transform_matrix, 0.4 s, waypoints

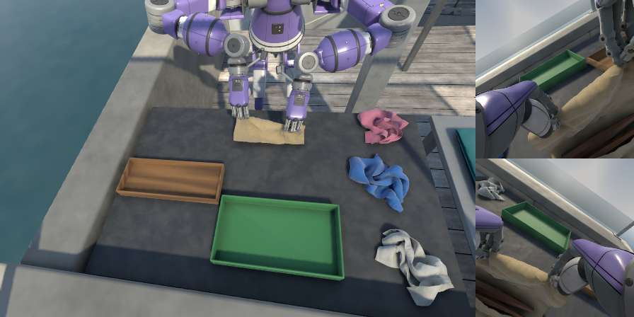R 534 -118 978, 0 6 -100, 100 -8 0, 0, tips 16 49 120, 21 55 125, 4 54 124, -12 52 122. L 548 31 920, 2 -12 -99, -100 8 -3, 0, tips 16 -45 121, 22 -58 125, 4 -55 123, -13 -53 122. Base. Camera 1129 -38 1647, -52 -12 -85, -7 99 -11
right matrix: 0.078 0.997 -0.001 0.534 0.995 -0.078 0.055 -0.118 0.055 -0.005 -0.998 0.978; gripper: 0.000; thumb: 0.016 0.049 0.120; index: 0.021 0.055 0.125; middle: 0.004 0.054 0.124; ring: -0.012 0.052 0.122
left matrix: -0.081 -0.996 0.022 0.548 -0.989 0.077 -0.124 0.031 0.121 -0.032 -0.992 0.920; gripper: 0.000; thumb: 0.016 -0.045 0.121; index: 0.022 -0.058 0.125; middle: 0.004 -0.055 0.123; ring: -0.013 -0.053 0.122
base: 0.000 0.000 0.000

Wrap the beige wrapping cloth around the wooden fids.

right matrix: 0.069 0.998 0.008 0.575 0.996 -0.069 0.056 -0.121 0.057 0.004 -0.998 0.956; thumb: 0.017 0.058 0.116; index: 0.020 0.045 0.121; middle: 0.005 0.050 0.122
left matrix: -0.065 -0.998 -0.012 0.571 -0.991 0.066 -0.117 0.032 0.118 0.004 -0.993 0.902; thumb: 0.018 -0.057 0.116; index: 0.020 -0.045 0.120; middle: 0.004 -0.053 0.122
